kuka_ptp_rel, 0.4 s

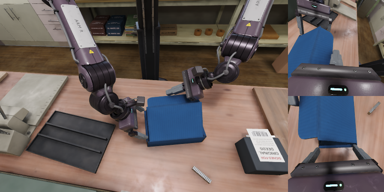R joints 83 20 -125 48 -35 40 48, 621 -126 887, -2 48 -88, 100 -1 -3, 110. L joints 81 26 -116 67 -22 48 63, 537 -1 949, -20 -79 -58, -97 9 22, 0. Torso joints 830. Base. Camera 868 -117 1390, -60 2 -80, 12 99 -7

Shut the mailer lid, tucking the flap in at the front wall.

R: PTP_REL {A1 -2.49, A2 -4.14, A3 -0.62, A4 -6.56, A5 0.65, A6 2.21, A7 0.05}
L: PTP_REL {A1 -0.01, A2 -2.84, A3 -0.23, A4 -4.65, A5 -3.20, A6 5.58, A7 2.94}
L: GRIP(0.2)
